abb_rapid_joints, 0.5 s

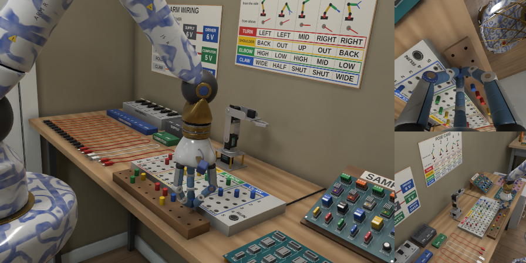R joints 10 26 -10 119 7 36 -145, 437 -128 32, 0 0 -100, -50 86 0, 7, tips 0 -11 146, 10 5 146, -11 6 146. Torso joints 502. Base. Camera -33 -687 415, 62 73 -29, 78 -63 7
MoveAbsJ [10.3,25.6,-10.0,118.6,7.3,36.2,-145.4], vmax, fine, tool0;
g_MoveTo 6.7;
Set_thumb [0.0,-10.8,145.5];
Set_index [9.8,5.0,145.9];
Set_middle [-10.9,5.8,146.1];
Set_torso [501.9];
Set_base [0.0,0.0,0.0];

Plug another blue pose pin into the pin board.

MoveAbsJ [7.1,28.0,-9.3,106.7,6.1,45.6,-139.8], vmax, fine, tool0;
g_MoveTo 0.0;
Set_thumb [0.0,0.5,139.9];
Set_index [-6.0,-3.7,136.2];
Set_middle [4.5,-2.3,136.7];
Set_base [0.1,0.1,0.0];
